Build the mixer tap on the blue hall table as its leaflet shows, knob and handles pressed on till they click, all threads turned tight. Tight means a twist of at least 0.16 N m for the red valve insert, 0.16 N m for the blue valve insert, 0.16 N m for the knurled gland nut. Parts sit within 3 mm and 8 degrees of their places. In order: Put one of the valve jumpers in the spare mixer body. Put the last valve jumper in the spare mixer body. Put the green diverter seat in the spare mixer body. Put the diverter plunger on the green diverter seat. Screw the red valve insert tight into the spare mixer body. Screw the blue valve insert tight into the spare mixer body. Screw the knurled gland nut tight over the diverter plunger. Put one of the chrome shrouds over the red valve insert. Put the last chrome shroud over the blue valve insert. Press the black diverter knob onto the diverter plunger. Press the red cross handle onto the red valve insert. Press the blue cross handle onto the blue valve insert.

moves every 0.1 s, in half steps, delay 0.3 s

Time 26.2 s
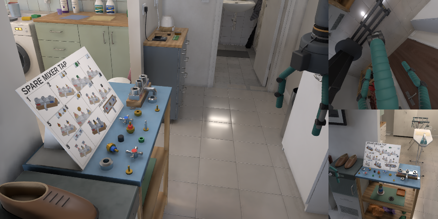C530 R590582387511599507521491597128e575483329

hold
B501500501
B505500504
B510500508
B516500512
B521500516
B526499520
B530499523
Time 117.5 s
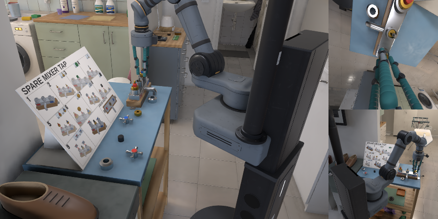C530 R475618545500600500435500424037e513522507

hold
R500500500500454500500
R500500500500408500500
R501500502500390500500
R501500502500390500500
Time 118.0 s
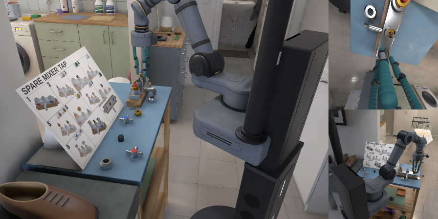C530 R475618545500600500435500424037e513522507

R500500500500390500500
R500500500500390500500e514502514
R500500500500390500500
R500500500498390501500
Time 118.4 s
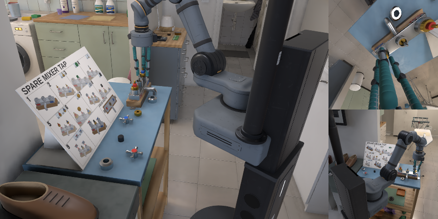C530 R475618546500600500503500400037e515522508

R500498500498390501500
R500500500500390500500
R500500500500390500500
R500500500500390500500
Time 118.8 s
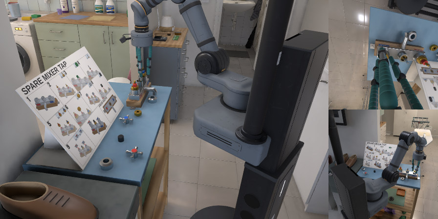C530 R475618546500600500575500434037e517522510

R500500500500388500500
R500500500500388500500
R500500500500390500500
R500500500499390498500
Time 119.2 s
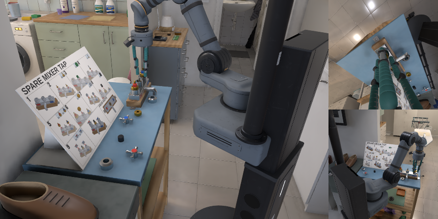C530 R475618546500600500600500510037e519522512

R500500500499390498500
R500500500498390501500
R500500500498390501500
R500500500500390500500
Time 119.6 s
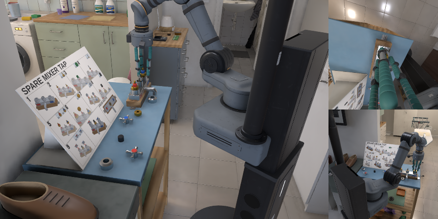C530 R475618545500600500551500586037e520523513

R500500500500390500500
R500500500500390500500
R501500502500390500500
R500500500500390500500
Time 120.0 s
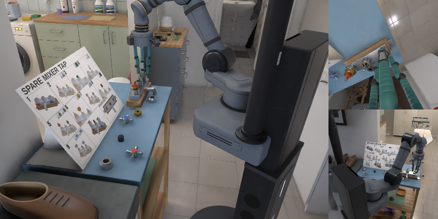C530 R475618545500600500482500598037e521524514

R500500500500390500500
R500500500500390500500
R500500500502388499500
R500500500502396499488
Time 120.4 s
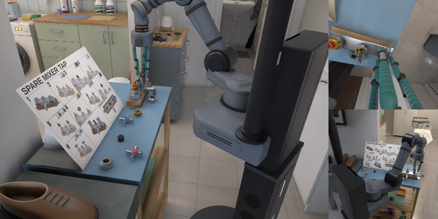C530 R475618546500600500416500554037e521524515

R500500500500432500500
R500500500500480500500
R501502502500540500500
R500502500500586500500
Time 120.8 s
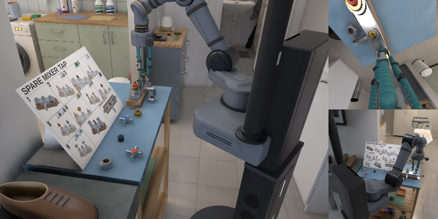C530 R475618545500600500403500477037e522525515

R500502500500608500500
R500502500500612500493
R500500500500612500504
R501500502500610500500
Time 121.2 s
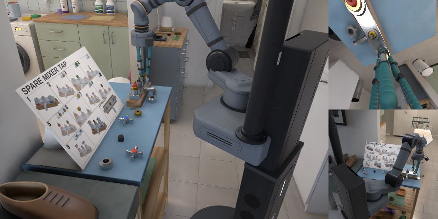C530 R475618545500600500400500497030e522525515

R501500502500610500500
R500500500500610500500e501500502
R500500500500610500500
R500500500501612502500
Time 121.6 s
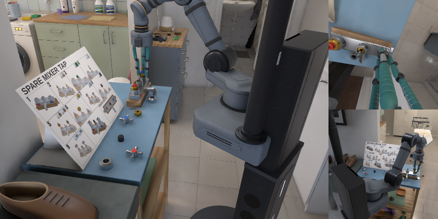C530 R475618545500600500430500571029e521524514

R500500500501612502500
R500500500500610500500
R500500500500610500500
R500500500501610502500
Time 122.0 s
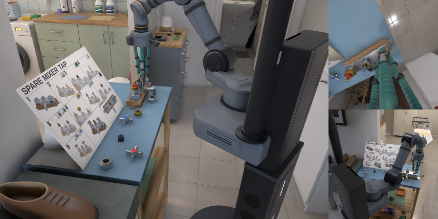C530 R475618545500600500515500599029e520523514

R500500500501610502500
R500500500500610500500
R500500500500612500500
R500500500501612502500
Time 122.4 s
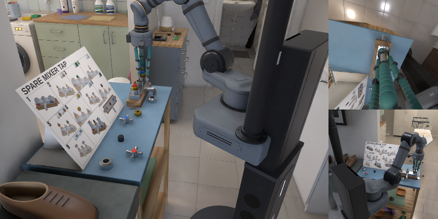C530 R475618545500600500582500557029e519523513

R500500500500610500500
R500500500500610500500
R500500500500610500500
R500500500500610500500
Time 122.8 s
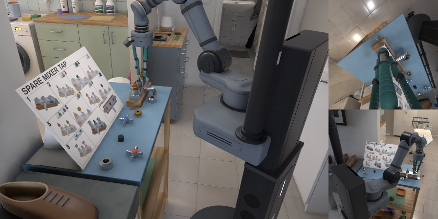C530 R475618545500600500597500478029e518522511

R500500500500610500500
R500500500500612500500
R500500500500612500500
R500500500500610500500
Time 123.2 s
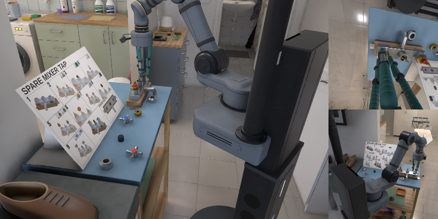C530 R475618545500600500559500419029e516522510

R500500500500610500500
R500500500500604500510
R500500500500566500508
R500500500500526500500
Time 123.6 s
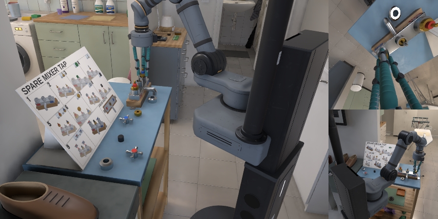C530 R475618545500600500481500402029e515522508

R500500500500506500500
hold
R500500500
hold
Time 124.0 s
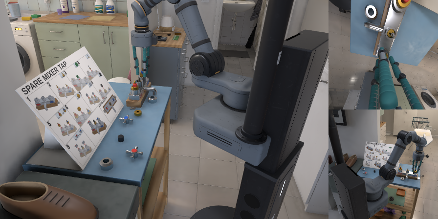C530 R475618545500600500435500424038e513522507

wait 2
R500500500500454500500
R500500500500410500500
R501500502500392500500e513500512
R500500500500390500500
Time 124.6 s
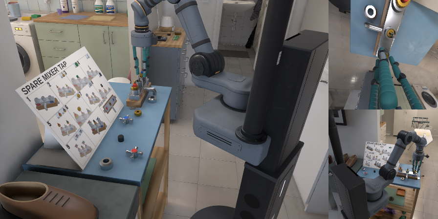C530 R475618546500600500438500422038e513522507

R500500500500388500500
R500500500500390500500
R500500500500390500500
R500500500500390500500
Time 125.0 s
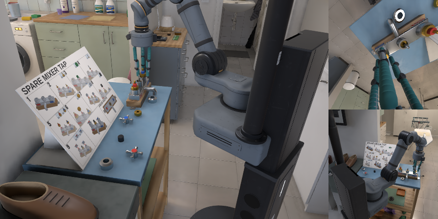C530 R475618546500600500523500403038e516522509

R500500500498390501500
R500500500498390501500
R500500500500390500500
R500500500500390500500
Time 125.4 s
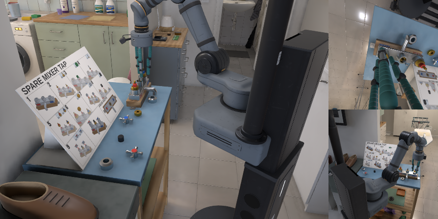C530 R475618545500600500587500451038e517522511

R500500500500390500500
R500500500500390500500
R500500500500390500500
R500500500497390499500
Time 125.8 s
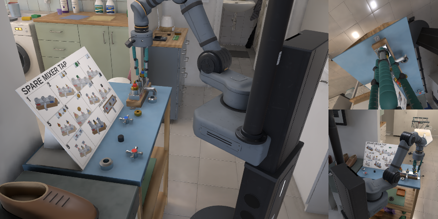C530 R475618545500600500598500520038e518522512

R500500500499388498500
R501500502500388500500
R500500500500390500500
R500500500500390500500
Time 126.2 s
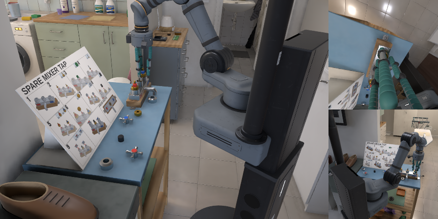C530 R475618545500600500552500586038e519523513

R500502500500390500500
R500500500499390498500
R500500500499390498500
R500500500500390500500
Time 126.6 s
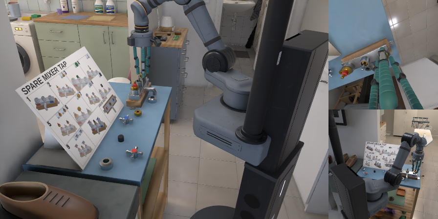C530 R475618546500600500463500593038e521524514

R500500500500390500500
R501500502500390500500
R498500501500390500500
R500500500500396500488
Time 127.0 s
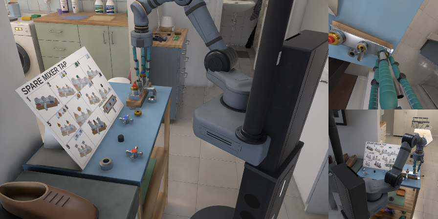C530 R475618545500600500411500545038e521524515

R500500500500432500500
R500500500500480500500
R500500500500540500500
R500500500500586500500
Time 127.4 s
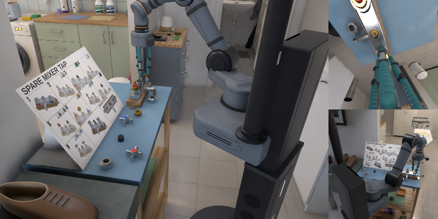C530 R475618546500600500404500471034e522525515

R500500500500608500493
R500500500500612500504e501502502
R500500500500610500500
R501500502500610500500
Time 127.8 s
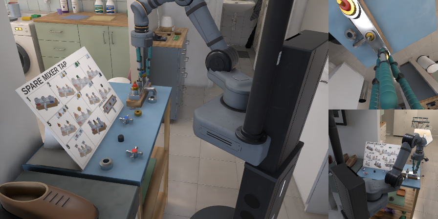C530 R475618545500600500400500507029e522525515

R500500500500610500500
R500500500500610500500
R500500500500610500500
R500500500500612500500
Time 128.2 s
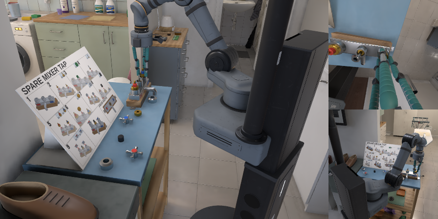C530 R475618545500600500438500578029e521525515

R500500500500612500500
R500500500501610502500
R500500500500610500500
R500500500500610500500
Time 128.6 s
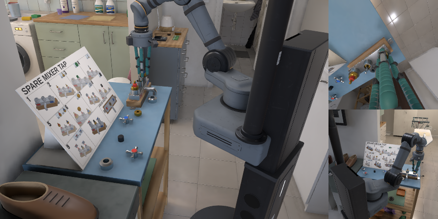C530 R475618545500600500515500599029e520524514

R500500500500610500500
R500500500500610500500
R500500500500612500500
R500500500500612500500
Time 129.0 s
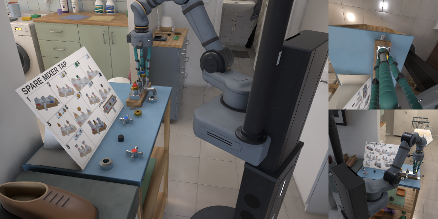C530 R475618545500600500588500548029e519523513

R500500500500610500500
R500500500500610500500
R500500500500610500500
R500500500500610500500
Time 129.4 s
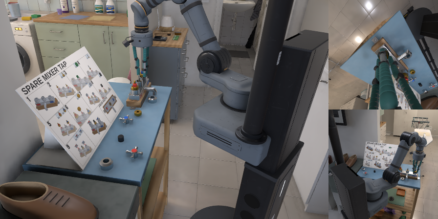C530 R475618545500600500597500478029e518523512

R500500500500610500500
R500500500500610500500
R500500500500612500500
R500500500500612500500
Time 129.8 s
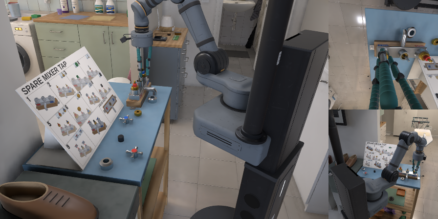C530 R475618545500600500550500414029e516522510

R500500500500610500500e496500495
R500500500500602500510
R500500500500566500508
R500500500500528500500
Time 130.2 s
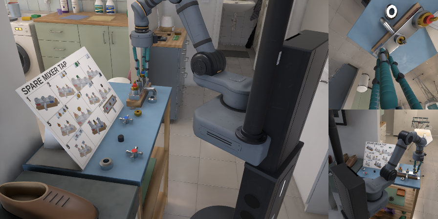C530 R475618545500600500461500408029e514522508

hold
hold
hold
hold
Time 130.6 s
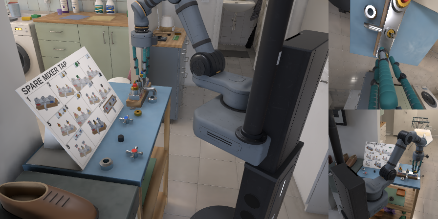C530 R475618545500600500435500424039e514522507

hold
hold
R500500500500456500500
R500500500500410500500
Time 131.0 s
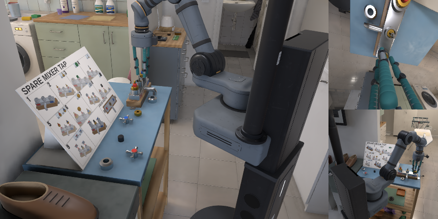C530 R475618545500600500435500424037e514522508

R500500500500390500500
R501500502500388500500
R500500500500390500500
R500500500500390500500
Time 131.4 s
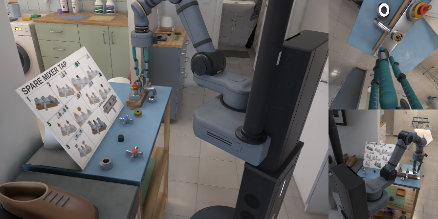C530 R475618545500600500472500404037e515522508

R500500500500390500500
R500500500500390500500
R500500500500390500500
R500500500500390500500
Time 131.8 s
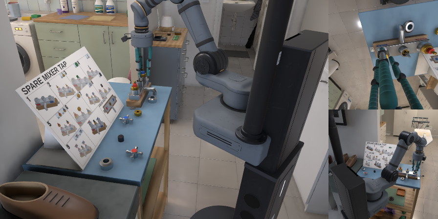C530 R475618546500600500552500414037e516522510

R500500500498390501500
R500500500498390501500
R500500500500390500500
R500500500500390500500
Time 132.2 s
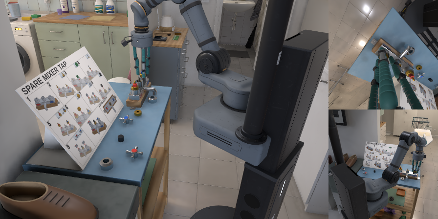C530 R475618546500600501598500479037e517522511

R500500500500390500500
R500500500500388500500
R500500500500388500500
R500500500499390498500
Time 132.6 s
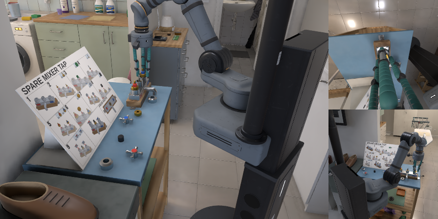C530 R475618545500600500582500558037e519523512

R500500500499390498500
R500500500500390500500
R500500500498390501500
R500500500500390500500
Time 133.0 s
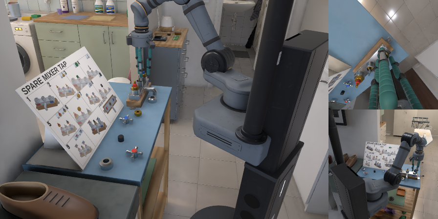C530 R475618546500600500513500599037e520523513

R500500500500390500500
R500500500500390500500
R500500500499390498500
R501500502500390500500
